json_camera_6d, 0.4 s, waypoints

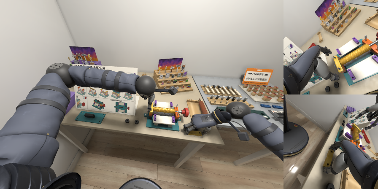R 291 210 522, 0 74 67, -99 -9 10, 66, tips 15 5 124, 24 86 125, 6 87 125, -10 40 60, -21 40 55. L 47 48 537, 2 75 67, -14 66 -74, 84, tips 15 3 124, 24 -96 126, 7 -96 125, -10 -40 66, -22 -40 59. Base. Camera 520, 0 -74 -67
{"right": {"position": [0.291, 0.210, 0.522], "rotation": [-0.141, 0.663, -0.736, -0.990, -0.094, 0.104], "gripper": 0.066, "thumb": [0.015, 0.005, 0.124], "index": [0.024, 0.086, 0.125], "middle": [0.006, 0.087, 0.125], "ring": [-0.010, 0.040, 0.060], "little": [-0.021, 0.040, 0.055]}, "left": {"position": [0.047, 0.048, 0.537], "rotation": [0.989, 0.082, -0.120, -0.145, 0.661, -0.737], "gripper": 0.084, "thumb": [0.015, 0.003, 0.124], "index": [0.024, -0.096, 0.126], "middle": [0.007, -0.096, 0.125], "ring": [-0.010, -0.040, 0.066], "little": [-0.022, -0.040, 0.059]}, "base": [0.000, 0.000, 0.000]}

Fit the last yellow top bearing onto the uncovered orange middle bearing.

{"right": {"position": [0.291, 0.187, 0.501], "rotation": [-0.141, 0.663, -0.736, -0.990, -0.093, 0.106], "gripper": 0.051, "thumb": [0.017, 0.030, 0.122], "index": [0.023, 0.072, 0.124], "middle": [0.005, 0.076, 0.124], "ring": [-0.010, 0.040, 0.059], "little": [-0.021, 0.040, 0.053]}, "left": {"position": [-0.050, 0.039, 0.525], "rotation": [0.989, 0.083, -0.120, -0.145, 0.659, -0.738], "gripper": 0.050, "thumb": [0.015, -0.015, 0.125], "index": [0.024, -0.078, 0.126], "middle": [0.007, -0.077, 0.125], "ring": [-0.010, -0.040, 0.066], "little": [-0.021, -0.039, 0.060]}, "base": [0.000, 0.000, 0.000]}
